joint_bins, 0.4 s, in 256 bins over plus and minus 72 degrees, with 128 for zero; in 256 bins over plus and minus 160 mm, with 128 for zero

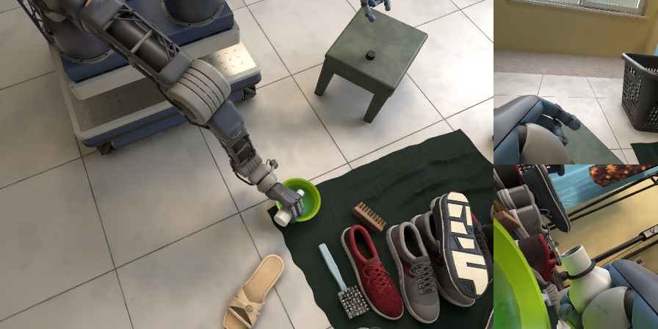R joints -29 100 8 72 10 -71 -25, 748 190 73, 68 8 -73, 63 45 64, 0, tips 14 36 100, 18 43 103, 4 33 100, -10 39 100. L joints 109 54 34 133 -14 -54 37, 393 598 350, 79 21 -58, 26 -97 0, 32, tips 13 -9 104, 13 -70 105, 6 -37 62, -8 -34 55. Torso joints 10. Camera 912 -46 1015, -36 17 -92, 42 91 0

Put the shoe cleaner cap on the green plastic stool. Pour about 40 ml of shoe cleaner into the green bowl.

128 128 128 128 128 128 128 0 128 128 128 128 128 128 128 128 128 128 128 128 128 128 128 128 128 128 128 101 128 128 128 128 128 128 128 128 128 128 128 128 128
